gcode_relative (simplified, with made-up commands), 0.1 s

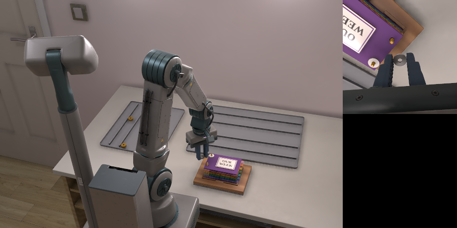R 359 -89 113, 0 0 -100, -67 74 1, 20. Base. Camera -898 -452 1285, 75 28 -59, 31 -95 -6

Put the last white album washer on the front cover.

G91 G1 X-2.9 Y-6.4 Z-3.0 A0.0 B0.0 C0.0 S18.0
